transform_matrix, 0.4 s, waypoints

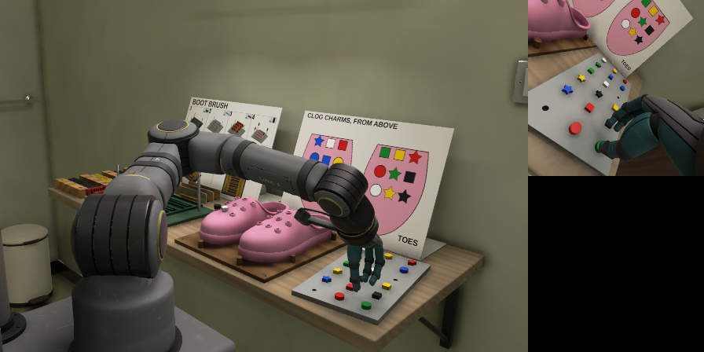R 442 -132 45, 1 0 -100, 100 0 1, 25, tips 13 20 105, 20 58 105, 5 58 105. Base. Camera -238 -530 420, 71 67 -24, 69 -72 3
matrix: -0.003 1.000 0.006 0.442 1.000 0.003 0.003 -0.132 0.003 0.006 -1.000 0.045; gripper: 0.025; thumb: 0.013 0.020 0.105; index: 0.020 0.058 0.105; middle: 0.005 0.058 0.105
base: 0.000 0.000 0.000

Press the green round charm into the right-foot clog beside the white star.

matrix: -0.001 1.000 0.001 0.440 1.000 0.001 -0.002 -0.144 -0.002 0.001 -1.000 0.012; thumb: 0.013 0.021 0.105
